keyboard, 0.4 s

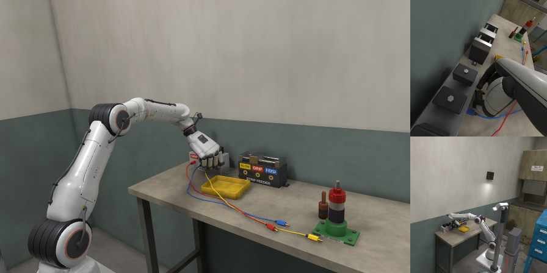R -5 461 1227, 4 96 29, 76 16 -63, 0, tips 22 53 155, 26 78 157, 9 64 89, -14 62 79, -32 60 72. Base. Camera 1355, -2 24 97, 100 8 0

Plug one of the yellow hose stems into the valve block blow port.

> d5 r1 w6 thumb -2 -1 1 index 0 0 1
